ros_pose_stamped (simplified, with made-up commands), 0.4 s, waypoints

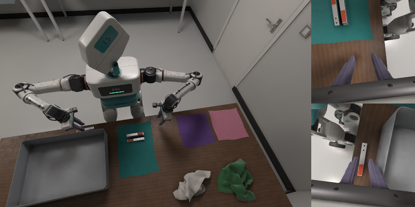R 266 -271 867, 0 26 -97, 100 5 1, 32. L 323 265 897, 0 -17 -99, -100 0 0, 49. Base. Camera 748 82 1888, -49 16 -86, 20 98 6
right_pose: {position: {x: 0.2664, y: -0.2710, z: 0.8667}, orientation: {x: -0.683, y: -0.718, z: -0.096, w: 0.090}}
right_gripper: {position: 0.0317}
left_pose: {position: {x: 0.3228, y: 0.2646, z: 0.8974}, orientation: {x: 0.703, y: -0.706, z: 0.061, w: 0.061}}
left_gripper: {position: 0.0486}
base: {forward: 0.0000, left: 0.0000, turn_left: 0.000}

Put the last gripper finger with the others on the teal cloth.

right_pose: {position: {x: 0.2644, y: -0.2647, z: 0.8163}, orientation: {x: -0.686, y: -0.715, z: -0.095, w: 0.090}}
left_pose: {position: {x: 0.3227, y: 0.2645, z: 0.8972}, orientation: {x: 0.703, y: -0.706, z: 0.061, w: 0.061}}
base: {forward: -0.0001, left: 0.0000, turn_left: 0.000}
